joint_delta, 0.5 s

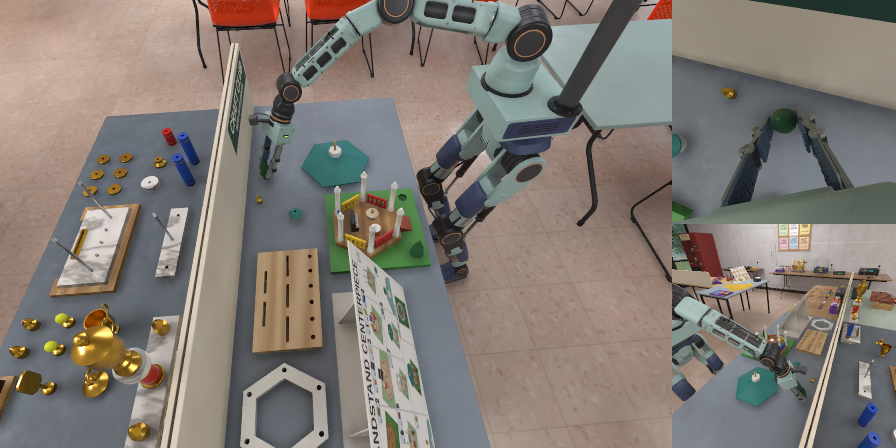R joints 17 76 31 57 -27 31 -21, 786 22 800, 39 20 -90, 45 -89 0, 38. Torso joints 391. Base. Camera 649 888 1659, -6 -57 -82, -99 13 -2

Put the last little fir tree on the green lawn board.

R463323410736484395720494 B500500500
